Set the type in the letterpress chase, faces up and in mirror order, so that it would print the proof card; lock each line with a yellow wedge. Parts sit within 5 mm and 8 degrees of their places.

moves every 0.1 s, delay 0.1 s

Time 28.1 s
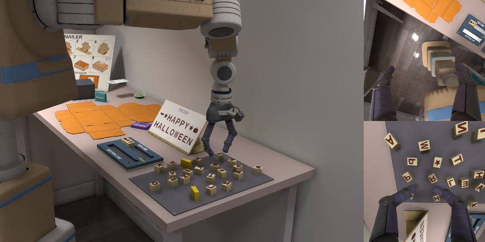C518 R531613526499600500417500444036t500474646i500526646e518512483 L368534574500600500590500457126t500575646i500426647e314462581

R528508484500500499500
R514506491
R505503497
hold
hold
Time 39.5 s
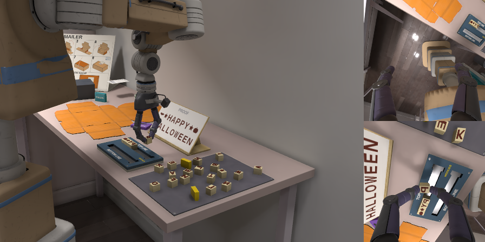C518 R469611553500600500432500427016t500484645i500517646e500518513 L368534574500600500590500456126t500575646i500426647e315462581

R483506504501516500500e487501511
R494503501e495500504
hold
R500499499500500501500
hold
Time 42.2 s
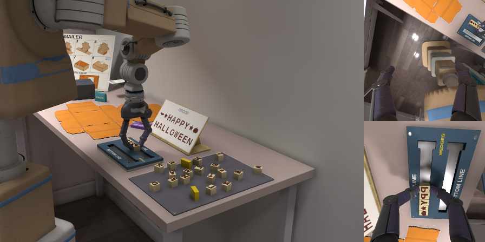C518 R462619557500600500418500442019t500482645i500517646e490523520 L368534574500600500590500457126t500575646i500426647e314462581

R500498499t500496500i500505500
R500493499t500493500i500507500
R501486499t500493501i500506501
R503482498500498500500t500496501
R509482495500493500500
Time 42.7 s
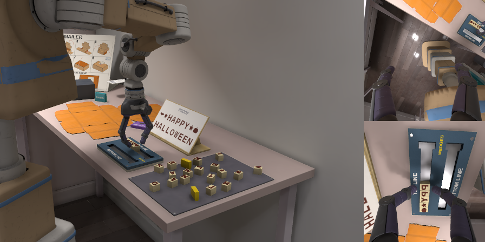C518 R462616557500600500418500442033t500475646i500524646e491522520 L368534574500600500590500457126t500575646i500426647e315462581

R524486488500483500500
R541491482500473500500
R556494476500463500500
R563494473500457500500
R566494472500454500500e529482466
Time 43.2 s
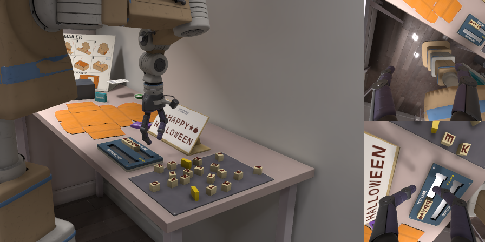C518 R480611549500600500450500414035t500474646i500525647e502515511 L368534574500600500590500457126t500575646i500426647e314462581

R567495472500453499500
R566496473500454499500
R564498473499454500500
R565499473499454500500e511499476
R566500472500453499500e510505477
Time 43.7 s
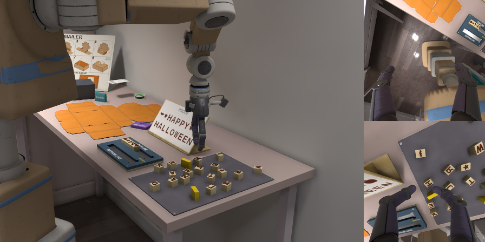C518 R514610536500600500528500404035t500474646i500525647e515508493 L368534574500600500590500457126t500575646i500426647e314462581

R567502471500453499500e506507484
R563504473500454499500e502509495
R557506476500458499500
R548508479500464499500
R532507487500476499500
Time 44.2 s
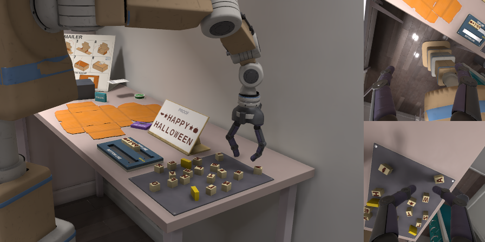C518 R549613522500600500589500455035t500474646i500525647e517512487 L368534574500600500590500456126t500575646i500426647e314462581

R518506492500486499500
R506503497
hold
hold
hold
hold
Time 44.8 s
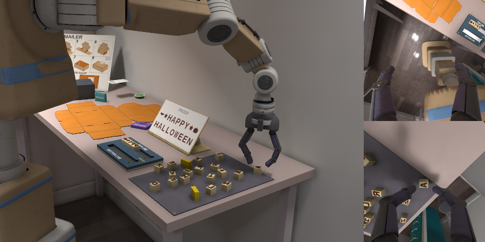C518 R554616520500600500594500466035t500474646i500525647e516515489 L368534574500600500590500457126t500575646i500426647e314462581

hold
R497497500
hold
R497497500
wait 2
R499508499500499500500t500505500i500495500
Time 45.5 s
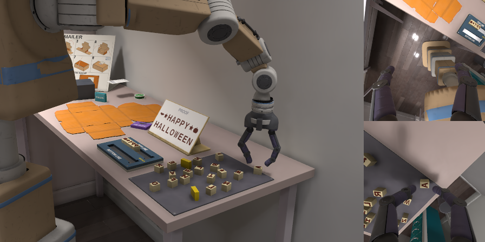C518 R554615520500600500594500466035t500474646i500525647e516515489 L368534574500600500590500457126t500575646i500426647e314462581

R499517499500498500500
R498515499t500506500i500495500
R498504500t500505500i500495500
Rt500505500i500495500
R498496499t500505500i500495500
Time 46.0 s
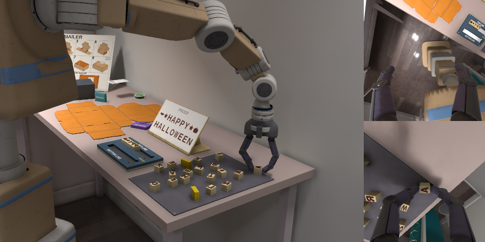C518 R554621520500600500595500468022t500481646i500519647e514520491 L368534574500600500590500457126t500575646i500426647e314462581

R498489499t500505498i500493497
R498481499t500514494i500478491
R495475500500503500500t500522488i500466481
R488476502500507500500t500525487i500464480
R474482507500517500500t500525487i500464479
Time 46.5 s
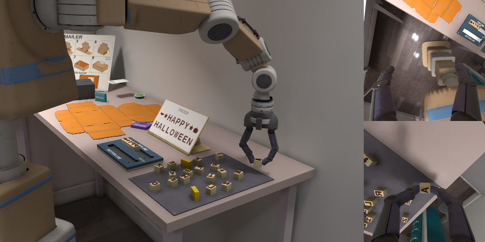C518 R553614521500600500594500466017t500484645i500517646e516514489 L368534574500600500590500457126t500575646i500426647e314462581

R459488513500528500500t500524488i500464480
R446492518500537500500
R439493520500543500500
R435494521500546501500
R435496521500546501500e495504517
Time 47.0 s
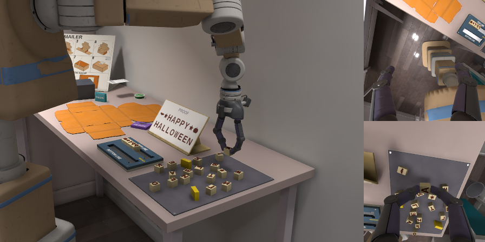C518 R526609530501600500554500416016t500485645i500517646e518510484 L368534574500600500590500457126t500575646i500426647e314462581

R434497522500547501500
R434498522500548500500
R434499522500547500500
R434501522500547501500
R435502521501547501500
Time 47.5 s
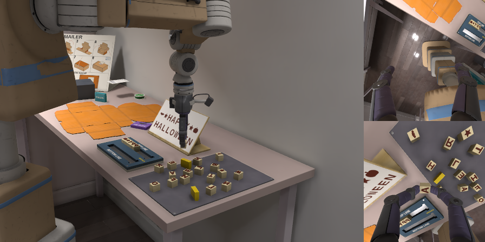C518 R496609540501600500483500401016t500485645i500517646e514513494 L368534574500600500590500457126t500575646i500426647e315462581

R437503520501546501500e472510539
R441506519500542501500e468507540
R451508517500536500500e469509534
R467509510500525500500e478511521
R482505505500514500500
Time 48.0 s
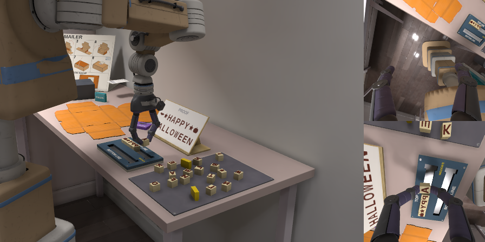C518 R468612550501600500423500436016t500485645i500517646e500519513 L368534574500600500590500457126t500575646i500426647e315462581

R493503501
hold
R500499499501500500500
hold
hold
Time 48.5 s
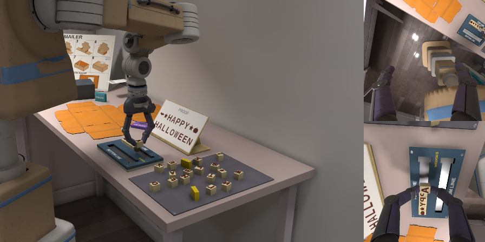C518 R465614551500600500418501442016t500485645i500517646e497521515 L368534574500600500590500456126t500575646i500426647e314462581

hold
hold
R501499498
R502499498
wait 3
R499505502499501501500
R498511505499501502500
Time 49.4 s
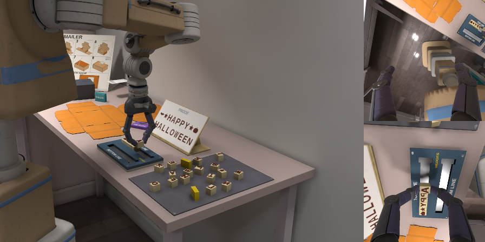C518 R466614551500600500419501442016t500485645i500517646e497521515 L368534574500600500590500457126t500575646i500426647e314462581

R497512505
R497508503500500501500
R498505501
R499503500
R499501499
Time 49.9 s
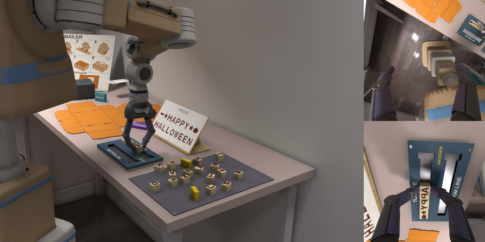C518 R465619553498600499418498443016t500485645i500517646e495524516 L368534574500600500590500457126t500575646i500426647e314462581

hold
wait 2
Rt500512495i500480492
R499499500t500499500i500499500
Rt500498500i500502500
Rt500496500i500504500
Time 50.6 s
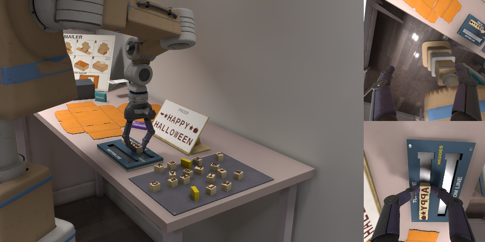C518 R464619553498600499418498443018t500484645i500518647e494524516 L368534574500600500590500457126t500575646i500426647e315462581

R500493499t500492500i500507500
R500487498t500491501i500507500
R503482497500503500500i500505500
R509483495500507500500t500498500i500502500
R523487490499518499500e515489488
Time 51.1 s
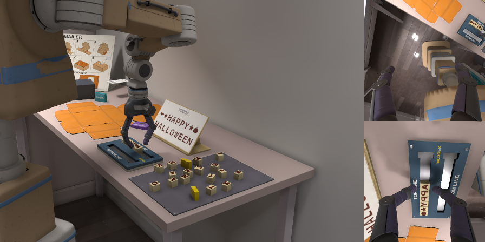C518 R465614553498600499416498445036t500474646i500526647e497521515 L368534574500600500590500457126t500575646i500426647e314462581

R536492484500528499500i500499500e522488480
R550495478500538499500
R557497474500543500500
R560499473500546500500
R559500473500546499500
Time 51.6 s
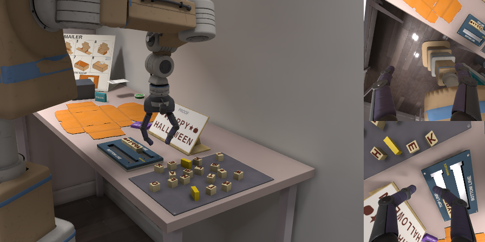C518 R484612545499600500400499492035t500474646i500525647e508518503 L368534574500600500590500457126t500575646i500426647e314462581

R552504476499541499500
R544507479500536499500
R528508486500523499500
R516507492500513499500
R505503497500505499500
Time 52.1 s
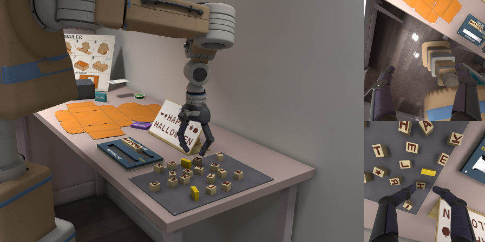C518 R509615534499600500417499556035t500474646i500525647e516520487 L368534574500600500590500457126t500575646i500426647e314462581

hold
hold
hold
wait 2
R498498500
R497498501
